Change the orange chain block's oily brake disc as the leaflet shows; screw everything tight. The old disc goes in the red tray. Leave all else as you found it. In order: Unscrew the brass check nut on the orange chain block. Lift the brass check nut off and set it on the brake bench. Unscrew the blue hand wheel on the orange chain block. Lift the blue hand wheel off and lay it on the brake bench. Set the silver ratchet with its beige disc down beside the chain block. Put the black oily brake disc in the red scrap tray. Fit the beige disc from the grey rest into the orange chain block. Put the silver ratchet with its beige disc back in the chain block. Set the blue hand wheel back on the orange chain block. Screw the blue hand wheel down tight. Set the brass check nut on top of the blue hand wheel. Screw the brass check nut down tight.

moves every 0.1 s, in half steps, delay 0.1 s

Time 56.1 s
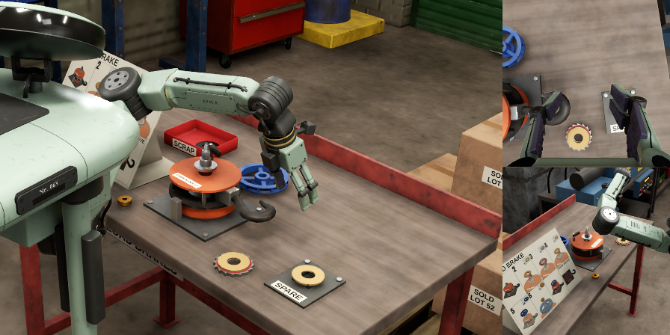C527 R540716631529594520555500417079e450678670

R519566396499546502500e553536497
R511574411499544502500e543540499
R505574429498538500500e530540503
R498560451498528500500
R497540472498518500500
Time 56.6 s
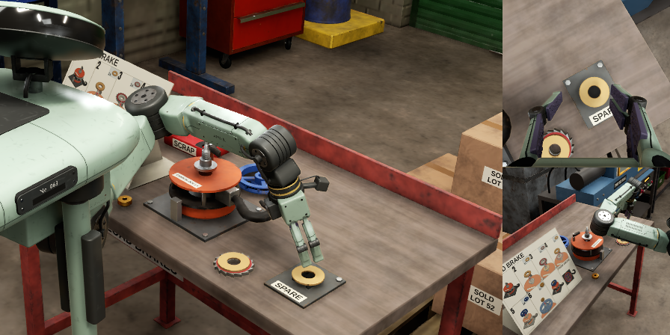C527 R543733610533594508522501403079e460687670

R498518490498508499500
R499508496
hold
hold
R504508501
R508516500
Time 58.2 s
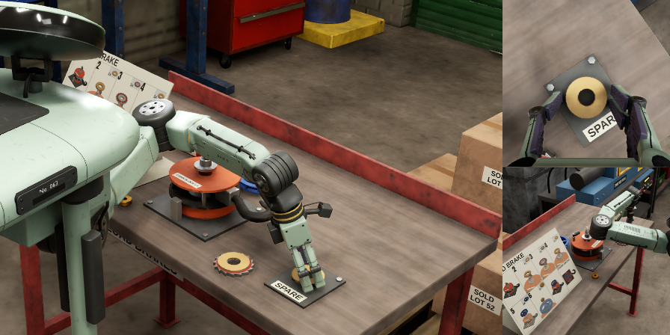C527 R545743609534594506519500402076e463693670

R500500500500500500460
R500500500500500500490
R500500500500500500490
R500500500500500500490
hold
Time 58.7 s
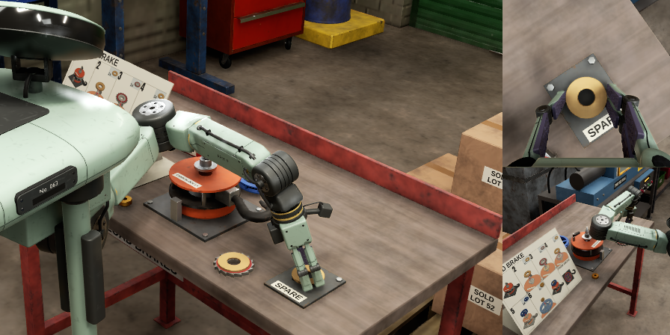C527 R545743609534594506519500402067e463693670

hold
hold
R500486500
R499468502500498502500
R489444513500490502500e489464497
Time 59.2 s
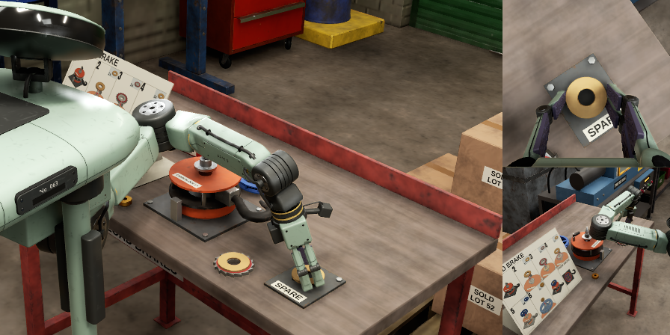C527 R545741609534594506519500402067e463692670

R476426529499482502500e473454499
R461416551499474502500
R447420569499470504500
R437426580499470504500
R435434584500470502500e416474509
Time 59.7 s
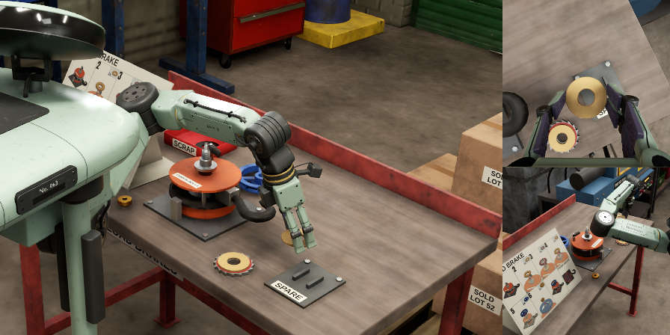C527 R536722620530595512538499408067e449683672

R430438590500468502500e409476506
R428442592501468504500e410478502
R429448594500468502500e411486500
R428454592500470502500e415492497
R427458595502470501500e418496494
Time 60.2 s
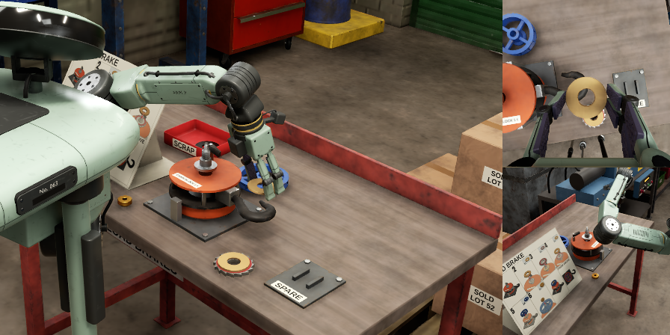C527 R519708641525595518560499420067e429679672

R423460598502468501500e407482482
R424468599502468500500e400472471
R424472599504468499500e411482473
R428488592504472499500e427504481
R439502579504474499500e443516487
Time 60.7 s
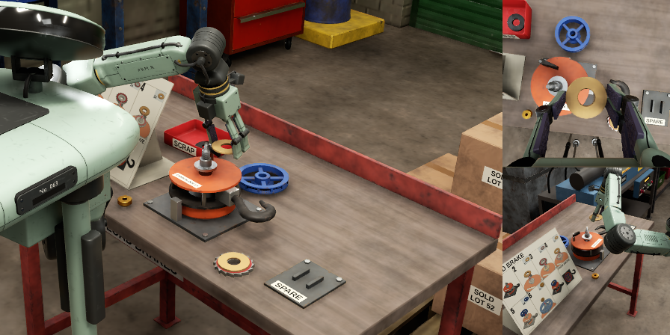C527 R499698666519595526580500440067e406675667

R458516554502480500500e461516491
R478522528502488500500
R492516510
R499506502
hold
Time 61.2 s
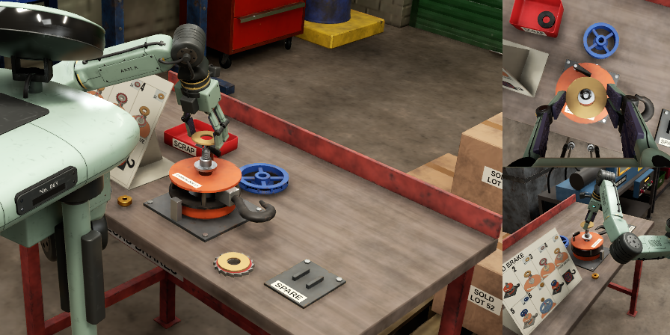C527 R489701678516594530588500452067e396679665

hold
R500512500
R500524500
R500540500
R500548500
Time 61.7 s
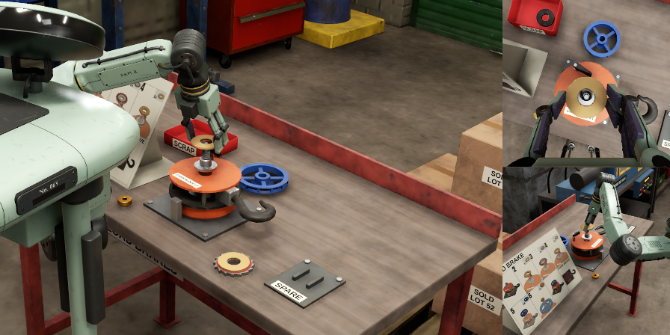C527 R489706678516594530588500452067e396682666

R500542500e490518502
R500532500
R500522500
R500518500
R500516500
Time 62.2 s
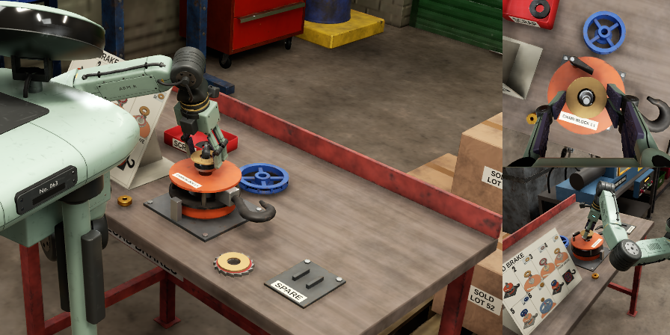C527 R489714679516594530588500452067e394685667

R500516500
R500516500
R500514500
hold
hold
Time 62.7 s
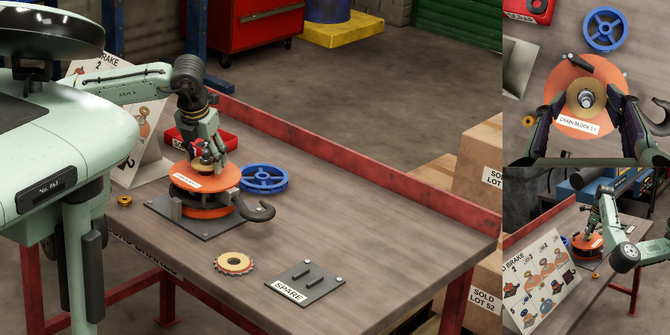C527 R489717679516594530588500452067e394688667

R500502500500500500510
R500502500500500500509
hold
hold
R500498500
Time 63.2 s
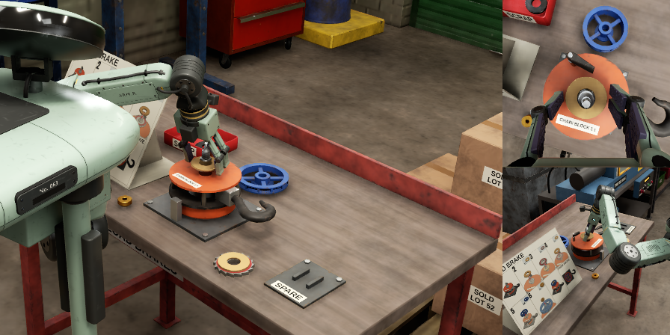C527 R489718679516594530588500452076e394688667

R500486500
R500470500
R500444500e509466494
R502426500e512456491
R503428489e517460494
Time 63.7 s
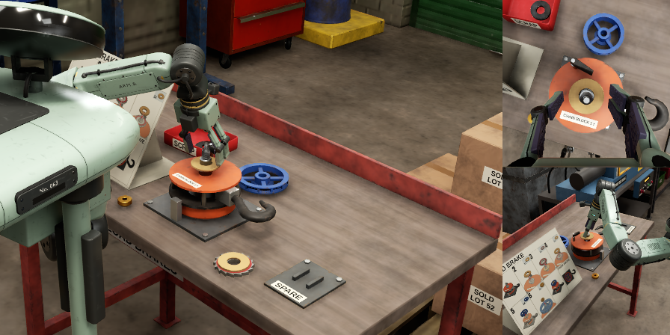C527 R489707679516594530588500452076e395682666

R508450475497500503522e522466497
R517474446493502506500e531468500
R526492415491502506500e542470502
R535508392489504507500e552468503
R536522388487504507500e557472504
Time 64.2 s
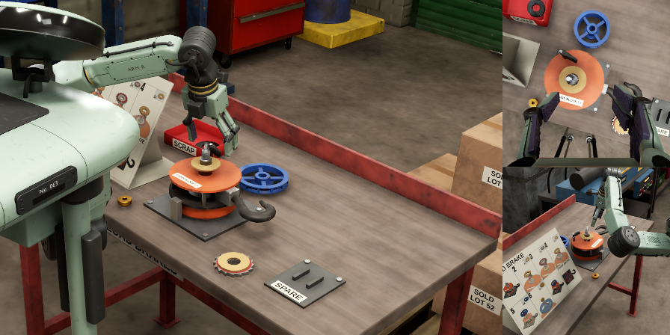C527 R495700662513596524587501451095e404674666

R537534386485504508500e564478507
R536546388486504510500e568484508
R534560390484504510500e570492509
R531570402485504508500e566502510
R526584415485504506500e563516513
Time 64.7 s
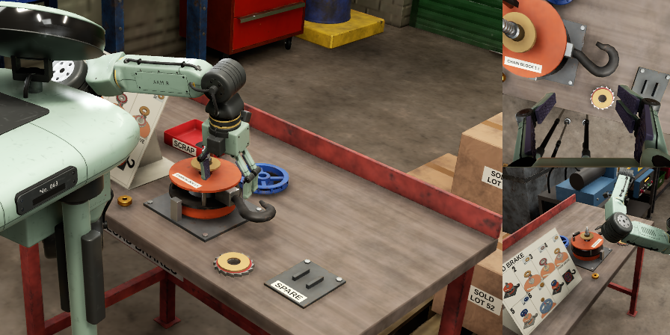C527 R504711636506599513585502448098e419669667

R521596427485504506500e557528515
R516600449485504506500e546540517
R510596467487504505500e533544516
R504572484491504504500e518536514
R500548494494502501500e506526509
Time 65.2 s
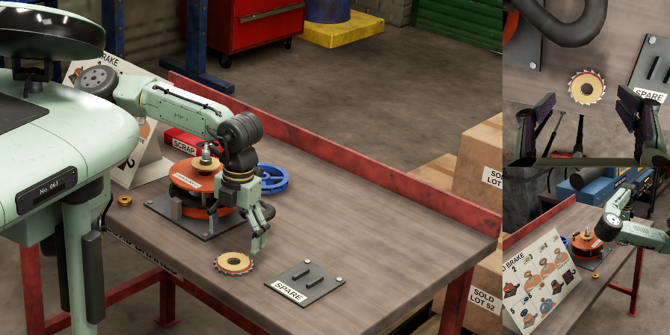C527 R508737621500600502583501445098e433678672

R500522498
R500506500
hold
hold
R500508502
R500518502
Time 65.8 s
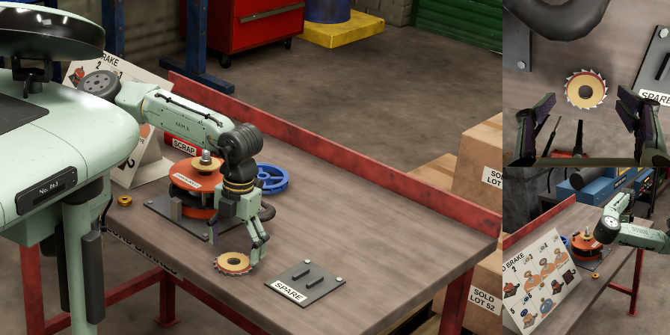C527 R508740621500600500583500445098e433680672

R500526500
R500528500500502502500
R500524500
R500520500500500500500
hold
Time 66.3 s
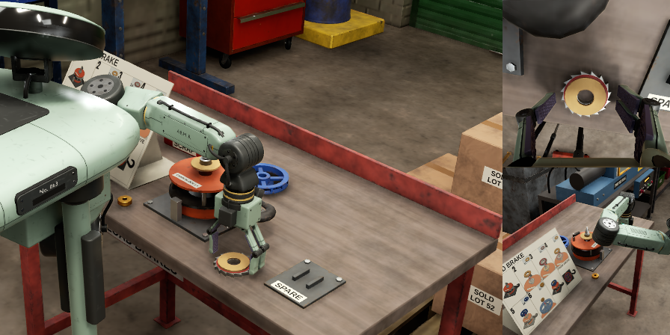C527 R508746621499600500583501444098e434683673

hold
hold
R500500500500500500460
R500500500500500500460
R500500500500500500460
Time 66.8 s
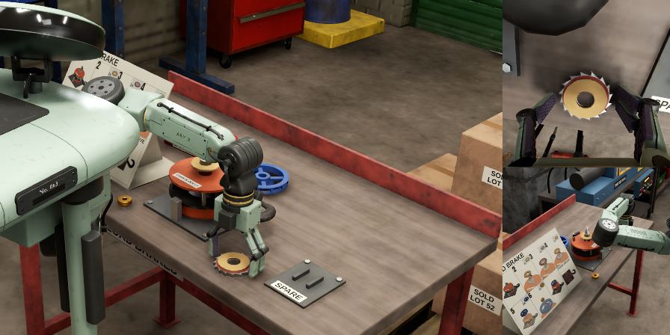C527 R508747621500600500583500444095e434683674

R500500500500500500460
R500500500500500500460
R500500500500500500490
R500500500500500500490
R500500500500500500490
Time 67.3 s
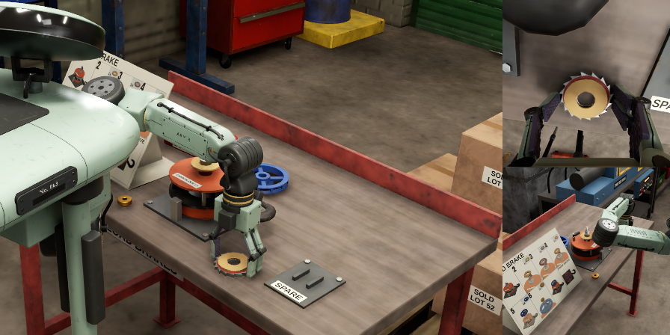C527 R508747621500600500583500444086e434683674

hold
hold
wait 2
R500486500e494490500
R499468502e493482496
R499436504e488472493
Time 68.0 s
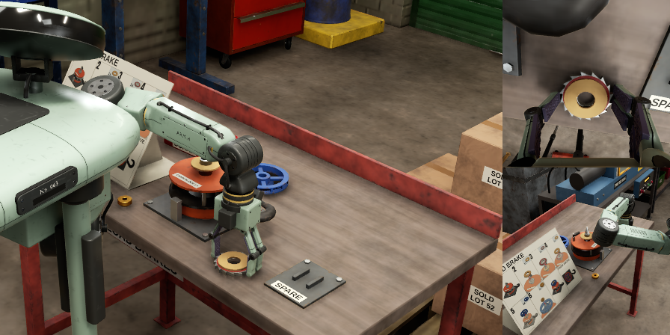C527 R508744622500600500583500444086e434681673

R499408511e485466489
R495392522e476464487
R490394533e470470489
R484400549500502500500e463478491
R481402565e459482492
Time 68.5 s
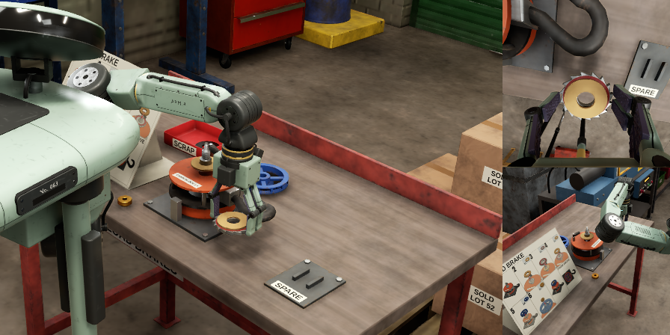C527 R506719629500600500583500444086e427674670

R476418578e459490494
R475428591e460496496
R471444598e460504498
R469456600e460508498
R469468607500502500500e458496490
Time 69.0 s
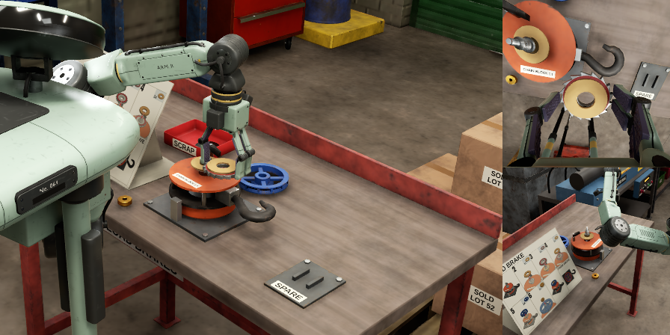C527 R498701652500600500582500443086e416674669

R468476611e457486486
R467490607e465496490
R470504596e477512500
R480514569e486518503
R488516544e491514504
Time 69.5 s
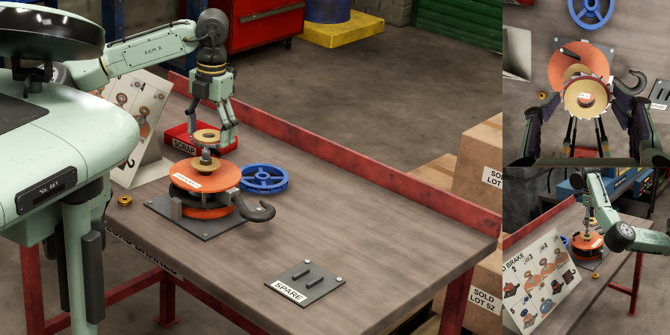C527 R491699676500600499582499443086e409674667

R496510517e497506503
Re498502500
R500500500
hold
R500500500
R500510500e492490494
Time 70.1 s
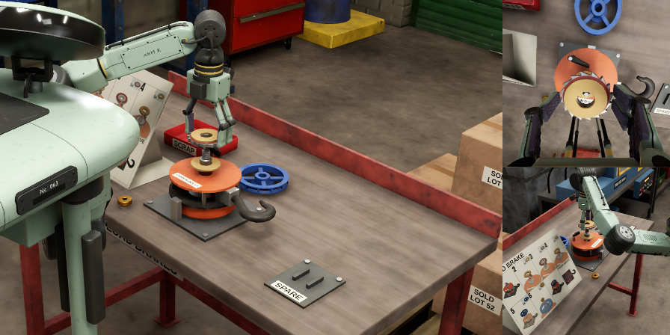C527 R490701679500600500582500443086e408676668

R500524498e487482489
R500538498e484494494
R500548498e488512501
R500540500500500500500e491518504
R500526500e497514505
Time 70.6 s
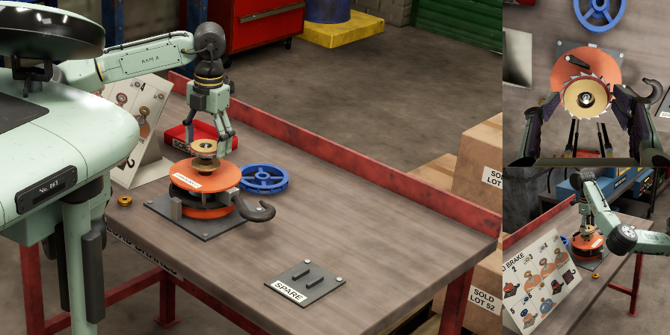C527 R490711679500600500582500443086e404677667

R500516500e497508503
R500516500e499508502
R500514500e498504500
R500512498e496506501
hold
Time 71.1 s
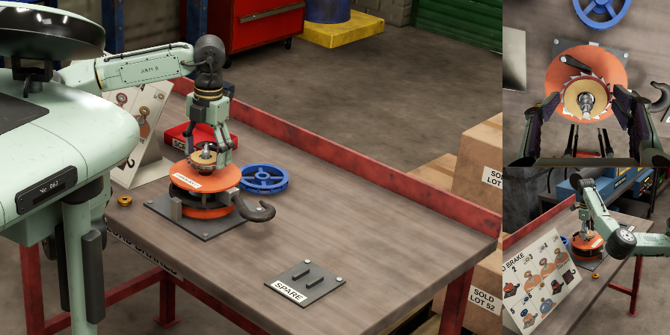C527 R490716679500600500582500443086e404678668

R500502500
hold
hold
R500498500500500500500
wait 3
R500500500500500500510
R500500500500500500509
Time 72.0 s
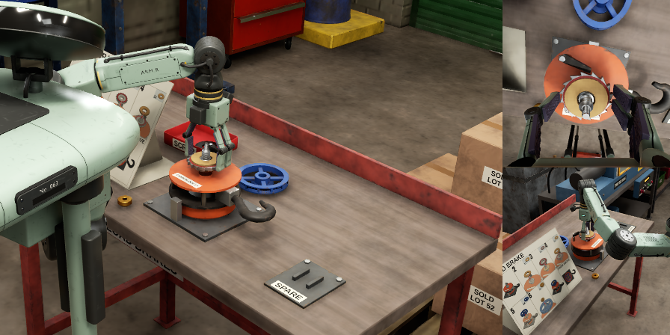C527 R490716679500600500582501443086e404678668

hold
hold
R500496500
R500486500
R500468500
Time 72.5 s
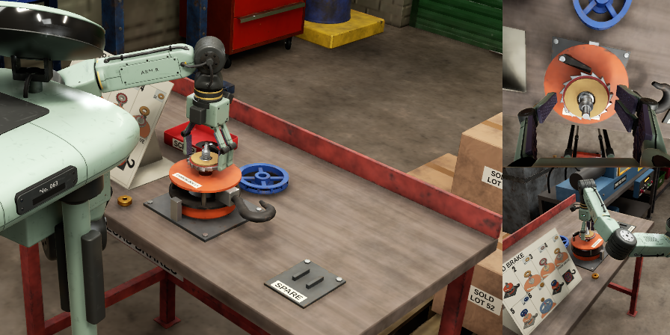C527 R490716679500600500582501443095e404678668

R500444500e510472491
R505432503e516464490
R513440511500496500500e525468494
R527460526500492500460e539476500
R550484551500486500460e560488508
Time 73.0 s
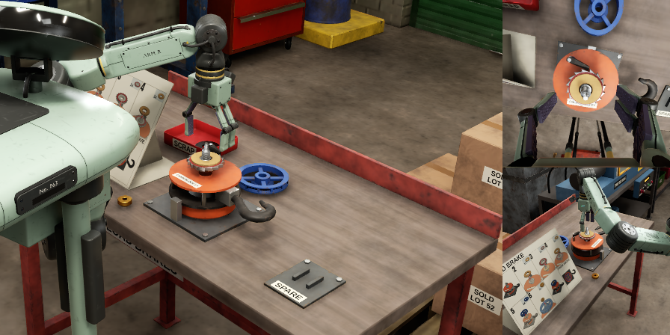C527 R491702680500600500582500443095e407672666

R571506569500482500460e580498513
R581526577500480500461e588508515
R582542580502478500500e590518515
R577556578502478500500e586528514
R571570571502480500500e579534511
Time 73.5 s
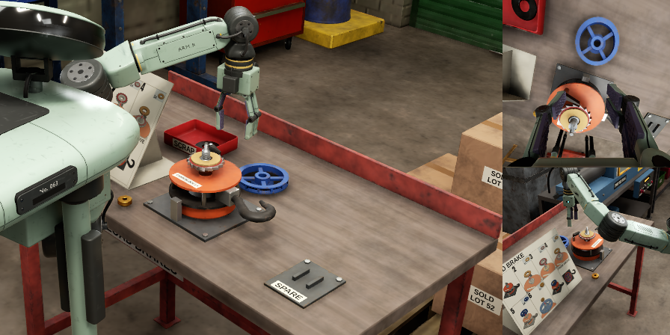C527 R508704697499600499590500457063e428672670

R566584564502480500500e568542510
R555594554504480499500e556548511
R536594536504480499500e532546511
R522584523502484500500e512540507
R511564512501488498500
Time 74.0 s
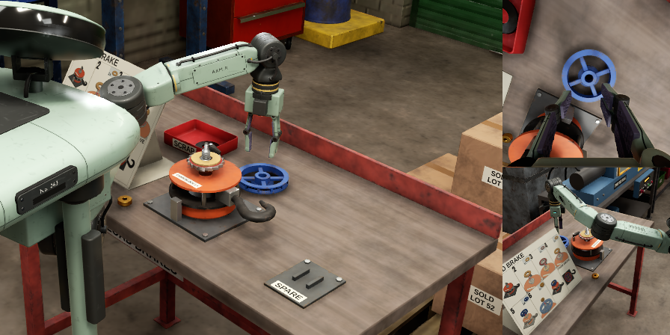C527 R523728713499600500597501476050e446685673

R503538505
R500516500
hold
R500500500500500500500
hold
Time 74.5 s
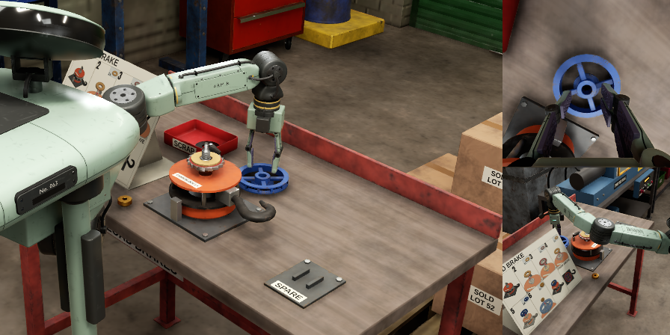C527 R524735714500600500598500480050e445687674

hold
R502514500
R502526501
R502532501
R500528500
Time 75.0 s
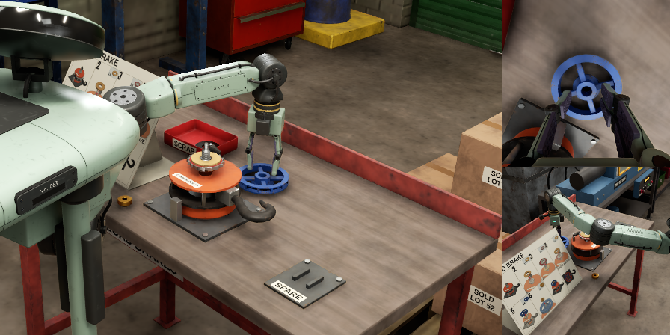C527 R525738714500600500598500480050e445690674

R500518500
R500506500
hold
R500500500500500500460
R500500500500500500460
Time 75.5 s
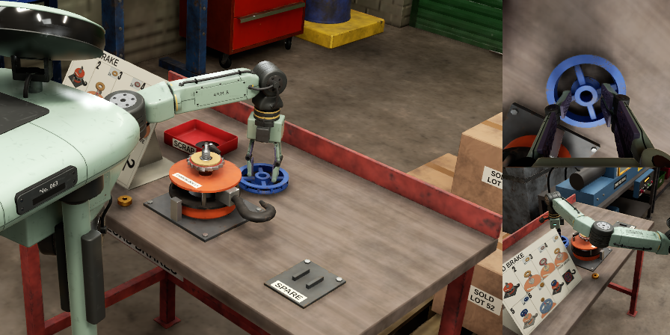C527 R525741714500600500598500480050e444691675

R500500500500500500460
R500500500500500500460
R500500500500500500462
hold
hold
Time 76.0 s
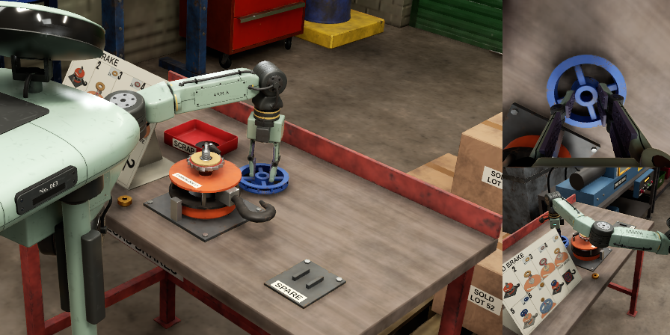C527 R525741714500600500598500480038e444691675

hold
hold
hold
R500486500
R500468500500498500500
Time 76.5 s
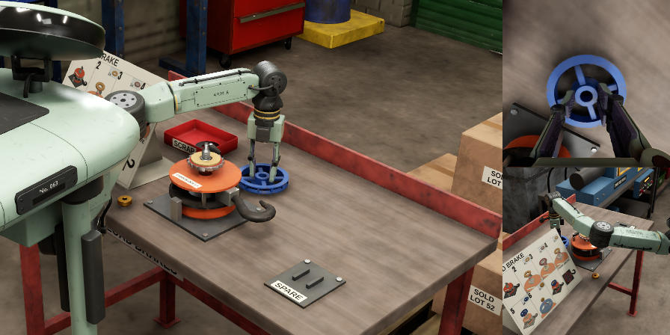C527 R525741714500600500598500480038e444691675

R500432500500494500500e510462489
R500402498502488500500e517448485
R500376498502486500500e521442478
R497372497500484500500e524444473
R491376488500484500500e516444473
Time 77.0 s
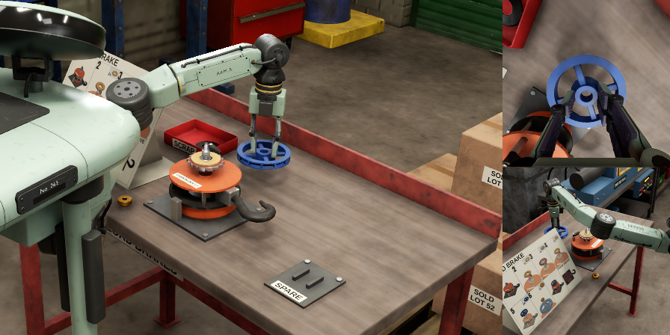C527 R525718714500600500599500490038e449680671

R478384477502484500500e495444479
R461396460502486500500e465446484
R446412448500486500500e437454487
R432432435498484500500e417460490
R424448426498484500500e402464487
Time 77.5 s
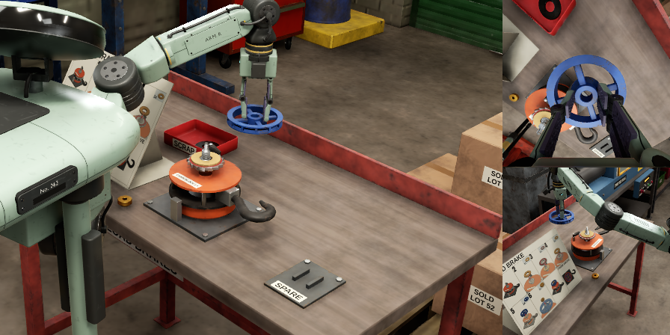C527 R514695703500600500600500504038e438667667

R418466420500484500500e394472487
R416482420498484500500e395482485
R418498421498484500500e399490482
R427510430498486500500e410496479
R451516451498490500500e436502485
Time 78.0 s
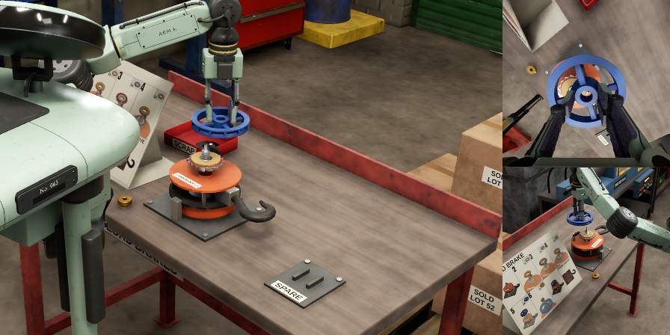C527 R494692683500600501598499518038e411663662

R470516472498494500500e465504492
R489508488e485504498
Re496500499
hold
hold
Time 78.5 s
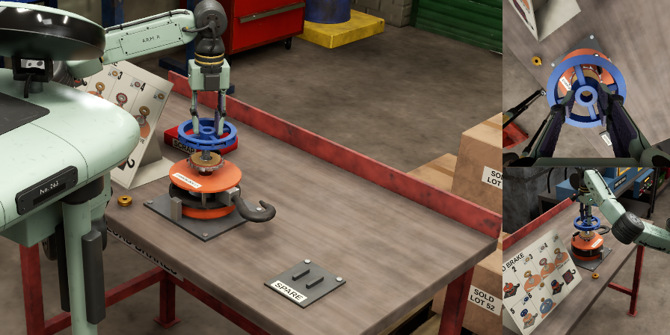C527 R490695679500600500598500521038e406663661

R498506500
R498518499
R496522499
R498516499
R500512500e496504501
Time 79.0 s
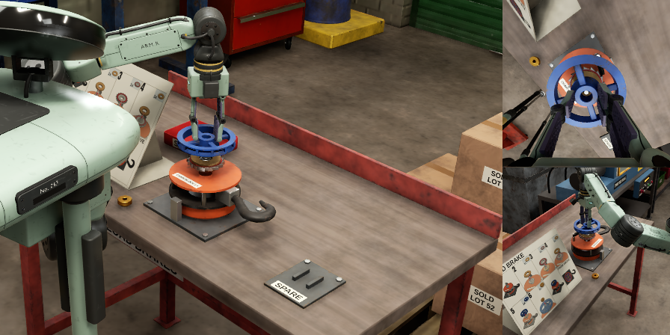C527 R490700679500600500598500521038e405665662

R500510500e498502500
R498508499e498502500
R500508498e499504502
hold
hold
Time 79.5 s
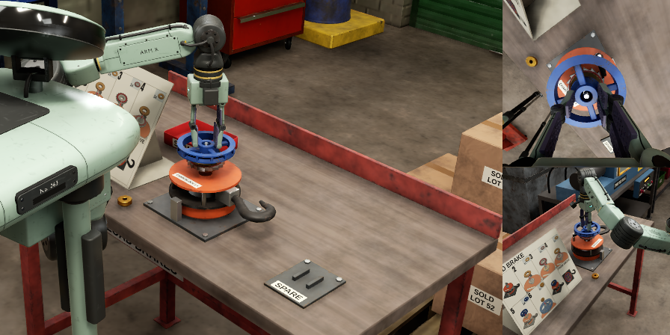C527 R490704679500600500598500521038e404667663

hold
R500498500500548500500e505520511
R500498500500596500500e510540522
R500498500500616500500e513546526
R498498499500618500500e509536520
R498498499500622500500e504516509
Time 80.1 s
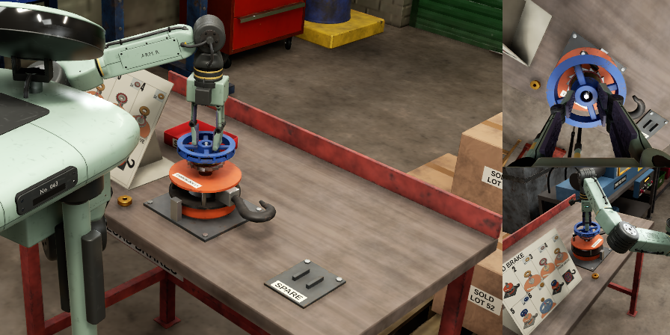C527 R490704679500600500590500457038e406675667

R498504499500612500510e504514507
R498504499500572500506
hold
hold
R502500501
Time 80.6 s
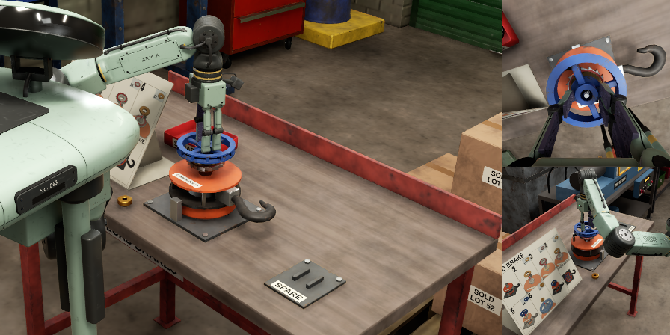C527 R489704679500600500545500411044e407678669

R502492501
R506482500501494496460
R525482502510476483460e487488491
R546490503519456468460e477490489
R559494504520446458500e471498491
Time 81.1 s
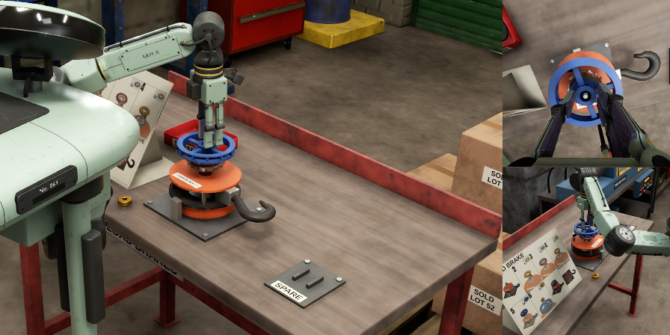C527 R492702679505600503552500415034e406676668

R559492506517446454500e469504491
R549494504513456460500e476506494
R534496504507470469500e483508496
R519498501503482481500
hold
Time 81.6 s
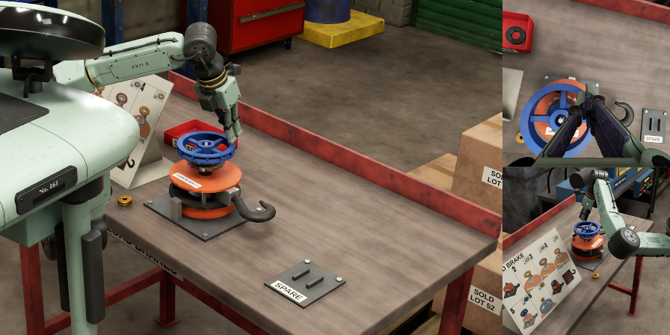C527 R505700681532592524580488441000e401677666

hold
hold
R491510471
R474516445
R438514433e439510478
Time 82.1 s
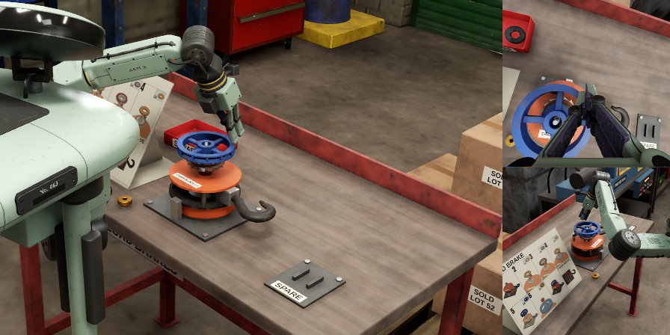C527 R504701677535590526581485444000e397678665

R405508441e413520466
R383508486e400544461
R386508537e406560462
R412508586e435552473
R454508614e476538496
